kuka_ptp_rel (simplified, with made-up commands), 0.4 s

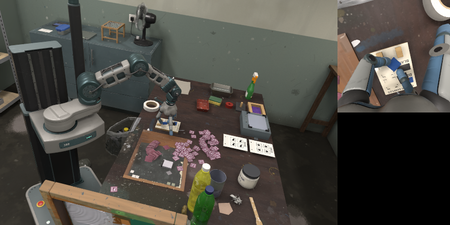R joints -96 24 59 75 -12 48 11, 134 619 28, -15 0 -99, 33 94 -5, 28, tips 0 -23 157, 124 0 138, 0 23 157, -124 0 138. Torso joints 590. Camera 1109 -253 1006, -61 56 -57, 61 78 12

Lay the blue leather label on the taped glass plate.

PTP_REL {A1 -0.08, A2 -0.01, A3 0.01, A4 0.08, A5 0.02, A6 -0.10, A7 0.06}
GRIP(25.5)
SET_thumb({thumb_x 0.0, thumb_y 3.6, thumb_z 0.0})
SET_middle({middle_x 0.0, middle_y -4.3, middle_z -0.2})
